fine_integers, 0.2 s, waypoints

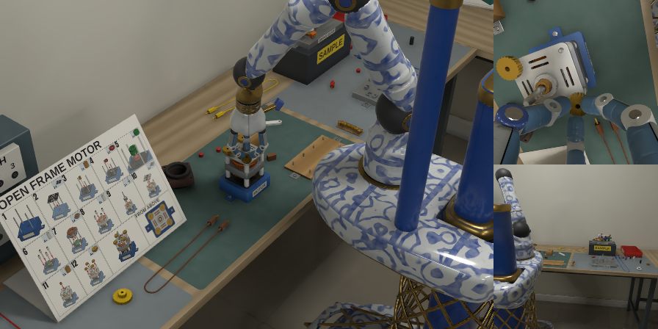R 393 136 152, 11 -10 -99, -65 74 -15, 13, tips 0 -14 146, 13 7 147, -12 7 146. Base. Camera -522 1297 1257, 49 -62 -61, -79 -62 0
39251,13595,15189,-10818,28752,-2082,1272,0,-1411,14641,1297,704,14667,-1241,694,14624,0,0,0

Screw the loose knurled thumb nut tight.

39220,13661,14389,-8981,29300,-2001,1274,0,-1442,14665,1289,694,14670,-1222,770,14680,5,-3,0
